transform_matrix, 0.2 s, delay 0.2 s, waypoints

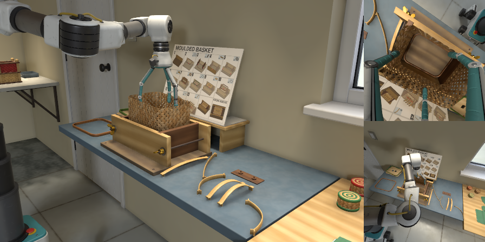R 481 -511 193, 0 0 -100, 10 99 0, 148, tips 0 -83 200, 68 41 200, -67 41 201. Base. Camera -347 -1384 483, 70 65 -28, 68 -73 0
matrix: -0.995 0.103 -0.002 0.481 0.103 0.995 0.000 -0.511 0.002 0.000 -1.000 0.193; gripper: 0.148; thumb: 0.000 -0.083 0.200; index: 0.068 0.041 0.200; middle: -0.067 0.041 0.201
base: 0.000 0.000 0.000

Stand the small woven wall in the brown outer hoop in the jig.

matrix: -0.995 0.103 -0.003 0.481 0.103 0.994 -0.034 -0.505 -0.001 -0.034 -0.999 0.179; gripper: 0.175; thumb: 0.000 -0.082 0.199; index: 0.100 0.047 0.190; middle: -0.100 0.046 0.190
